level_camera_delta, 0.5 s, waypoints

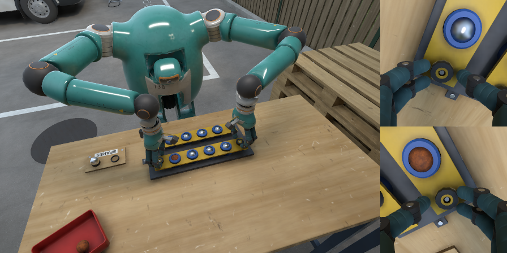R -141 585 445, -1 100 0, -25 0 -97, 31, tips 0 -25 145, 12 24 146, -12 23 146. L 158 584 519, 0 100 0, -59 0 81, 31, tips 0 24 145, 12 -24 147, -12 -24 147. Base. Camera 1493, -4 70 71, 100 5 0

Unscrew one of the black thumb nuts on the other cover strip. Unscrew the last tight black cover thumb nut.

R502506499499577500491t500506499i500494499m500496499 L501506500500578500484t500489498i500510498m500511498 B500500500
